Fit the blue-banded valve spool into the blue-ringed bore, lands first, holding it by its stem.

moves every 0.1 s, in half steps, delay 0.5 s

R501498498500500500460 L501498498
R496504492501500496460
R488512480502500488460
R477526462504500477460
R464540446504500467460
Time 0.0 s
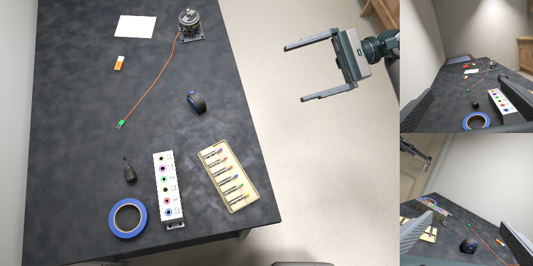C565 R553668365404507474473466590128e654711323 L443661239489509599599504511128e474726132

R457550436506502458474
R454556430506502455500
R455558429507502454500
R455558429507500454500
R455558429507500454500e474460538
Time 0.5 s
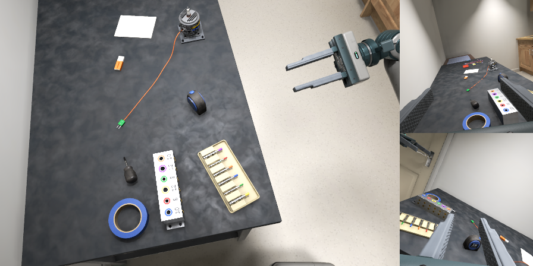C565 R550670362405515474470467590035e655710324 L443661239489509599599504511128e474726132

R457558430506500453500e457464539
R457558430506502453500
R458558431507502454500
R460560433507502454500
R462560434509500452500
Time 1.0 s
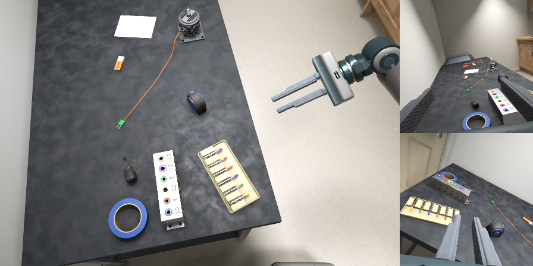C565 R541682348414544476462474589022e658703328 L443661239489509599599504511128e474726132

R460560435509500452500
R460560435509500452500
R462562437507502454500
R463564438506502453500e381480515
R467562446505502457500e398466516
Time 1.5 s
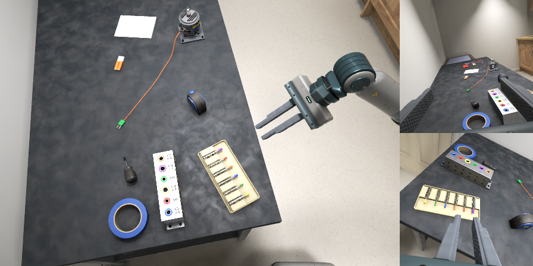C565 R532695334432571479456484588022e647696336 L443661239489509599599504511128e474726132

R472556456505500463500e416458516
R479550466505500473500e440470510
R484542476
R489530485
hold
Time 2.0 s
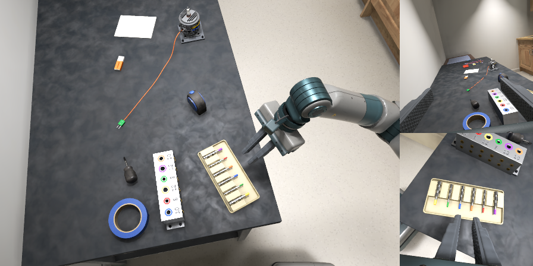C565 R523708322459590483452495588022e625693340 L443661239489509599599504511128e474726132

R498506496
hold
hold
hold
hold
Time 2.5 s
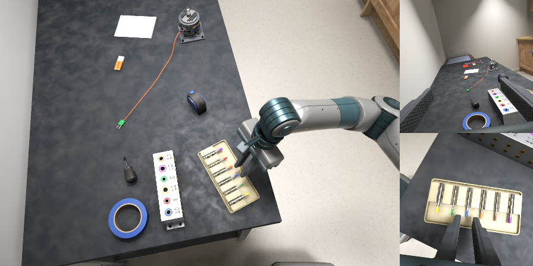C565 R519717316473595485452500588022e613689342 L443661239489509599599504511128e474726132

hold
hold
R504496498
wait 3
R500500500
R496512499
R491524495
R490532494
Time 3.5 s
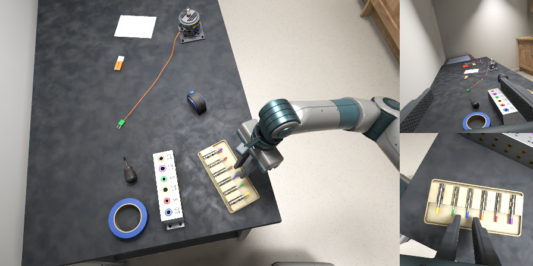C565 R519717316473595485452500588022e612689342 L443661239489509599599504511128e474726132

R490534494
R493528496
R495520496
hold
R501504498
hold
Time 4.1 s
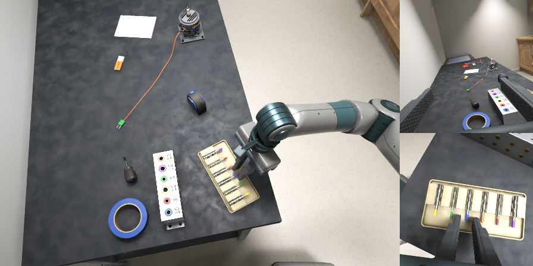C565 R517722315473595485452500588022e612691341 L443661239489509599599504511128e474726132

R503500500500502500478
hold
hold
hold
hold
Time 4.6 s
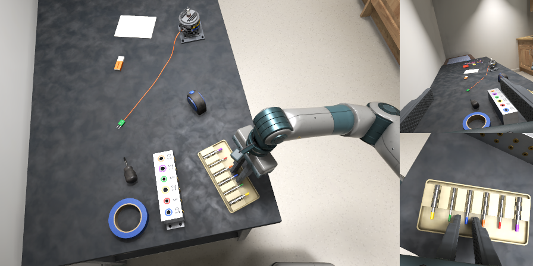C565 R517725315473595485452500588022e612693340 L443661239489509599599504511128e474726132

hold
R501486498
R501472498
R501456498495506496500
R501450498489514491500e477462515
R498450496482522485500e472450518
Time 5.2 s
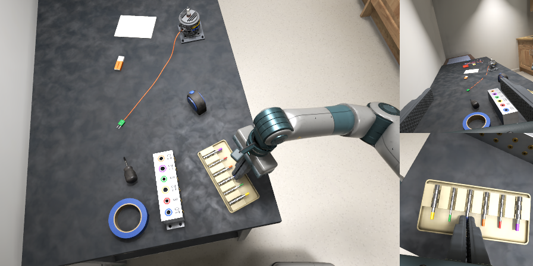C565 R517725315473595485453500588003e612693340 L443661239489509599599504511128e474726132

R494456495475530479500e469440521
R491460492474532478500e470440520
R494472495482524485500
R498482496
hold
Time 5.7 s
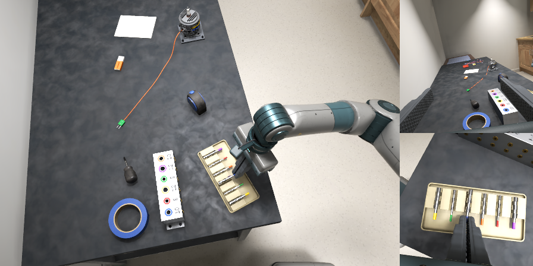C565 R517719315474595484456503590003e610690341 L443661239489509599599504511128e474726132

hold
hold
R509508502509490508522
R513520506516480516500
R515530507522470521500
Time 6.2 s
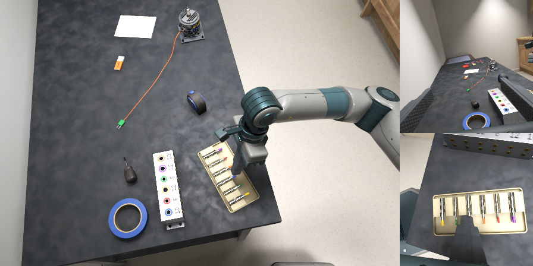C565 R515713314482595475473520594000e605680344 L443661239489509599599504511128e474726132

R510532506522468524500
R504532501519474518500
R498532499513484513500
R495532496506490508500
R493532496
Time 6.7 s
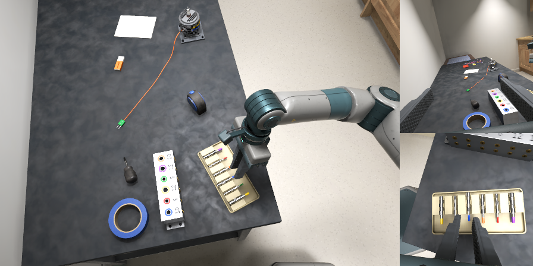C565 R517715315478595479465512593022e609681345 L443661239489509599599504511128e474726132

R494528495
R495520496
hold
R501504498
hold
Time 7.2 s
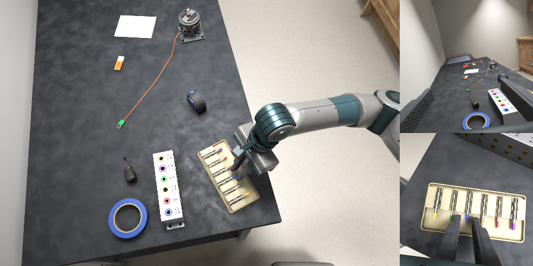C565 R516721315472595484453501588022e613684344 L443661239489509599599504511128e474726132

R501500498500502500478
hold
hold
hold
hold
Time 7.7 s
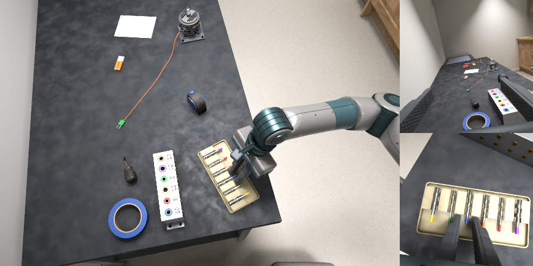C565 R516725314471595484452500588022e614686343 L443661239489509599599504511128e474726132

hold
R503484500
R503470500
R501456498495506496500
R500452497489514491500
R498452496482524485500
R495454496475530479500
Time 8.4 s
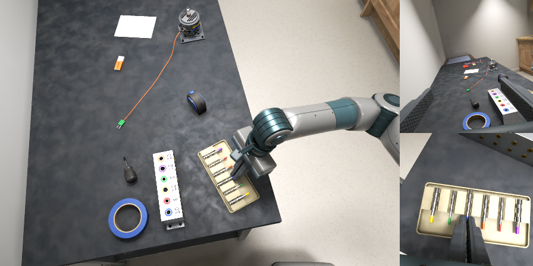C565 R515725314471595484453500588004e614687343 L443661239489509599599504511128e474726132

R492456494472534477500
R488458490472534477500
R485460487472536477500e456476500
R482462485472536477500e462464505
R480464483472536477500e465462505
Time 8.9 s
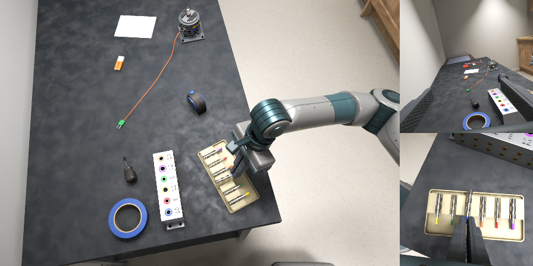C565 R515717314475595481461508592004e610683344 L443661239489509599599504511128e474726132

R477466484472536477500
R474466481471536478500
R473466480471536478500
R470468477471536478500
R467470477472536477500
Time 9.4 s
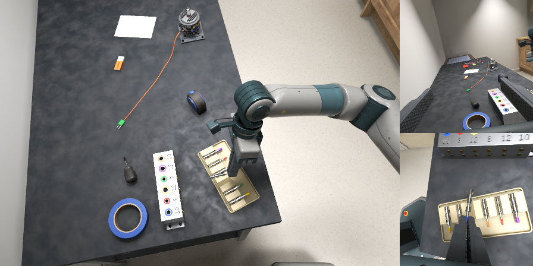C565 R512708311485593466490533594004e600676345 L443661239489509599599504511128e474726132

R465472476472536477500
R464472475472536477500
R462474474471536478500
R462476474471536478500
R461478472471536478500
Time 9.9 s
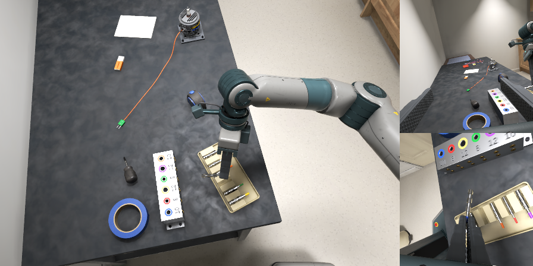C565 R506702308489586451520550584004e593674343 L443661239489509599599504511128e474726132

R459480474472536477500
R461480472472536477500
R459482474471536478500
R459482471471536478500
R459484471471536478500
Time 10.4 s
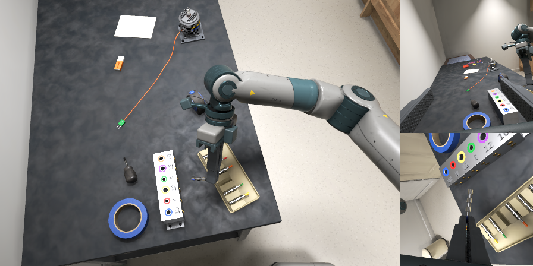C565 R498698303488578439545559567004e587673341 L443661239489509599599504511128e474726132

R459486474472538477500
R459488474472538477500
R461488475471536478500
R462490474471536478500
R464492475471536478500
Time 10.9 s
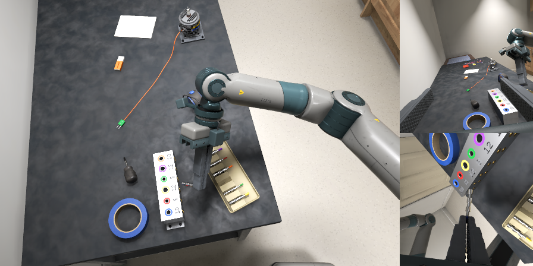C565 R489694297483566427571560538004e581676338 L443661239489509599599504511128e474726132

R465492476470536477500
R467494477470536477500
R468496479470536477500
R470498480471536478500
R471498481472536477500
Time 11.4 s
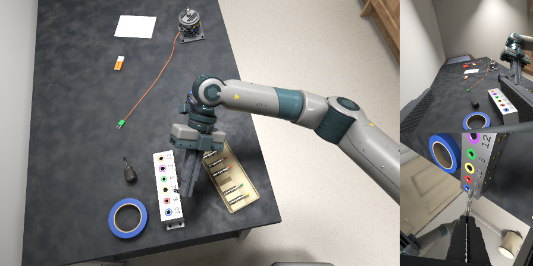C565 R481692292473554421585552506004e580680336 L443661239489509599599504511128e474726132

R474500484472536477500
R478502486472538477500
R480504486471538478500
R483506489471536478500e526536493
R486506491473534480500
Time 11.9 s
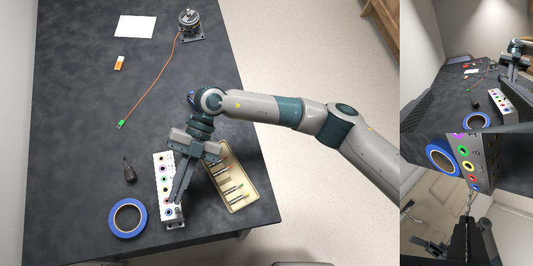C565 R474692288462544419590537478004e581684335 L443661239489509599599504511128e474726132

R491508492474530481500
R494508495479524485500
R498510496485518490500
hold
R501502498495506496500
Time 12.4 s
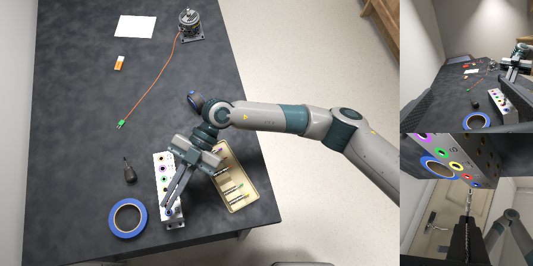C565 R469693285447536423584513448004e587691334 L443661239489509599599504511128e474726132

hold
hold
hold
hold
R503500503
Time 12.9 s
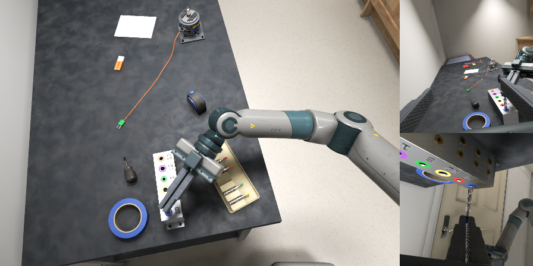C565 R468695284440532427578502437004e591694334 L443661239489509599599504511128e474726132

R503502505
R503504505501500498500
R503506503
R503506500
R503508500
R503508500
R503510500
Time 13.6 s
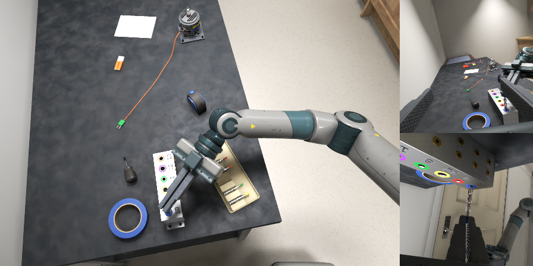C565 R468695285440532427577500437004e591694334 L443661239489509599599504511128e474726132

R503512500
R502512501500500500500
R502512501
R502512501
R503512500
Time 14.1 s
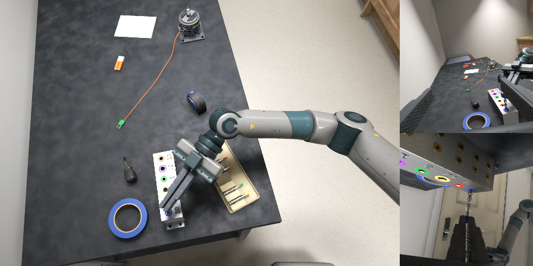C565 R468697285440533427578500437004e591695334 L443661239489509599599504511128e474726132

R503512500
R503512500
R503512500
R503514500
R503512500500500500500
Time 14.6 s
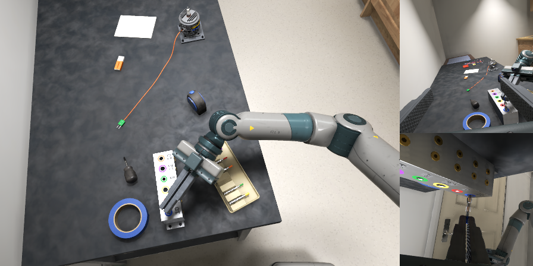C565 R468700285441533427578500437004e591696333 L443661239489509599599504511128e474726132

R503512500
R503512500
R503512500
R503512500
R503512500
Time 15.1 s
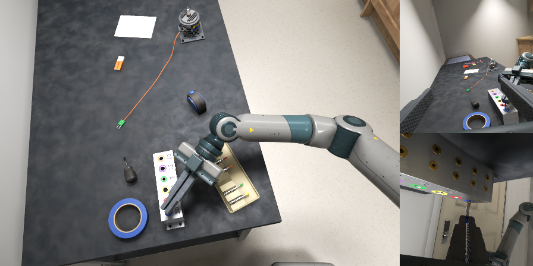C565 R468702285440533427578500437004e592697333 L443661239489509599599504511128e474726132

R503512500
R503514500
R503514500
R503512500
R503508500
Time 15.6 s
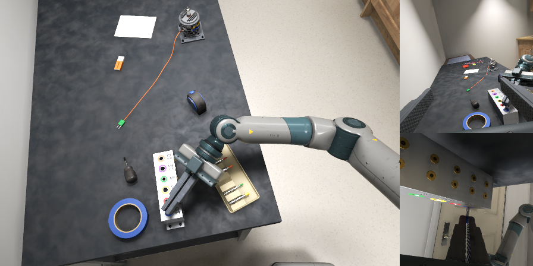C565 R468705285440533427578500437004e592698332 L443661239489509599599504511128e474726132

R503504500
hold
hold
R503500500500500500526
hold
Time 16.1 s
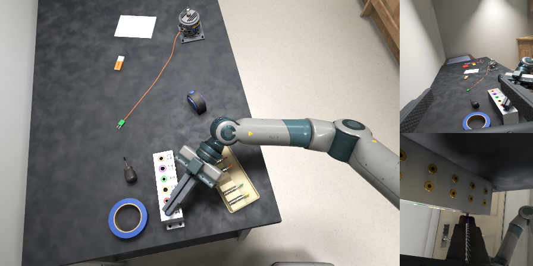C565 R468708285440533427578500437004e592700331 L443661239489509599599504511128e474726132

hold
hold
R502496501
R508486506
R514472514
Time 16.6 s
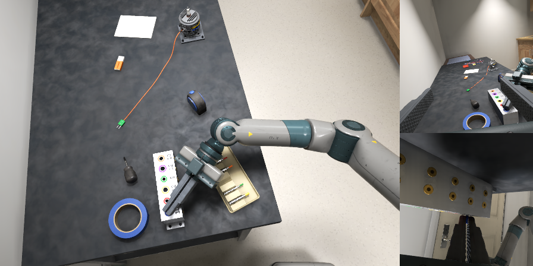C565 R468709285440533427578500437019e592700331 L443661239489509599599504511128e474726132

R525448526
R533430538
R538416545
R540414546
R535426540
R528442529
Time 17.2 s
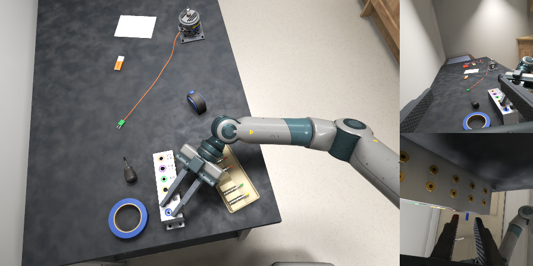C565 R469707286440533427578500437030e593699332 L443661239489509599599504511128e474726132

R517464517
hold
hold
hold
hold
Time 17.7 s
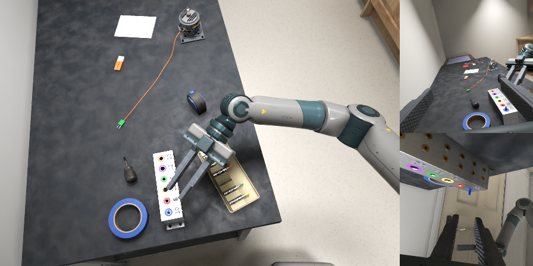C565 R476691295440533427577500437030e599690339 L443661239489509599599504511128e474726132

R503498500
hold
hold
hold
hold
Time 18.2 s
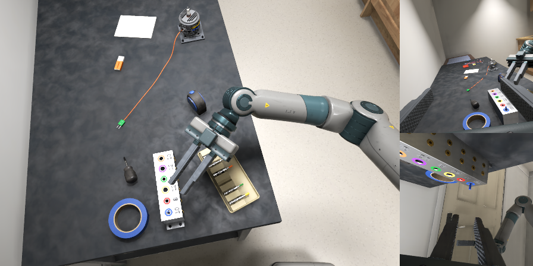C565 R477689296440533427578500437030e599689339 L443661239489509599599504511128e474726132

hold
hold
hold
hold
hold
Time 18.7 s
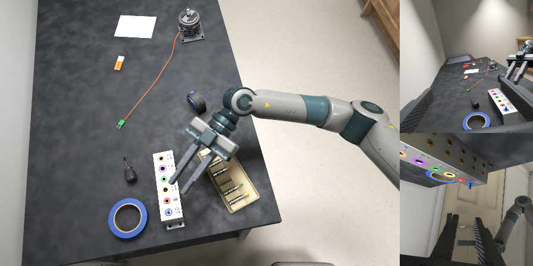C565 R477689296440533427578500437030e599689339 L443661239489509599599504511128e474726132

done
